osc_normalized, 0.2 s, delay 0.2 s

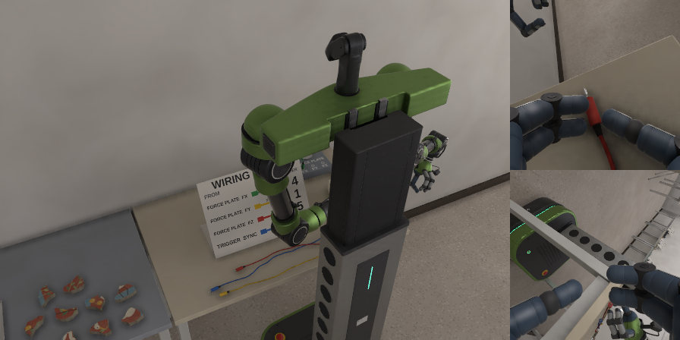R 188 -593 -8, -62 60 -51, -67 -7 74, 22, tips 0 -20 129, 12 19 130, -12 19 131. L 136 -349 12, 5 -73 -68, -84 34 -43, 11, tips 0 14 129, 12 -14 130, -12 -14 131. Base. Camera -890 757 1487, 68 -35 -65, -48 -88 -3

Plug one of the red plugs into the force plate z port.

[0.000, 0.000, 0.000, 0.000, 0.000, 0.000, 0.66, 0.000, 0.000, 0.000, 0.000, 0.000, 0.000, 0.000, 0.000, 0.000, -0.005, 0.003, -0.008, 0.000, 0.000, 0.000, 0.77, 0.000, 0.008, 0.000, 0.000, 0.000, 0.000, 0.000, 0.000, 0.000, 0.000, 0.000, 0.000]
